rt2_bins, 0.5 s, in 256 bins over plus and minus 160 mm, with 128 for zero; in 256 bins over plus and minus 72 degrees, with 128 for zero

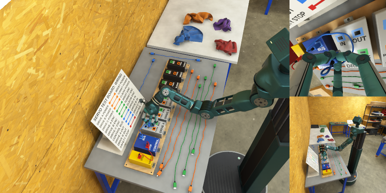R 642 -82 127, 15 30 -94, -92 -31 -25, 5, tips 0 -13 151, 4 3 148, -13 8 152. Base. Camera 558 840 1556, 7 -62 -78, -100 -5 -5

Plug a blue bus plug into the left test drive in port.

0 144 117 127 131 130 121 227 128 128 128 128 128 128 128 128 128 128 128 128
